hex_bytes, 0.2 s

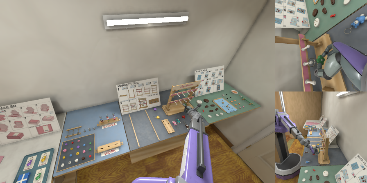R 452 790 697, -43 12 89, 67 71 23, 8, tips 18 27 104, 18 67 105, 6 33 78, -9 29 70, -18 31 63. Base. Camera 876, 0 66 75, 100 0 0

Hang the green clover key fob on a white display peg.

7FB81785F800800800F00800800800800800800800800800800800800800800800800800800
